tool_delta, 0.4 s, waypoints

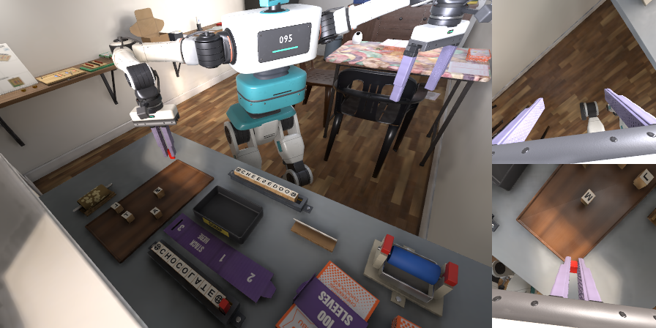R -300 453 605, 0 100 0, -100 0 2, 14. L 460 298 619, 0 100 0, -92 0 -39, 128. Camera 526, -5 66 75, 100 8 0

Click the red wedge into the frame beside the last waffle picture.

R529439460500500483486 L499501500
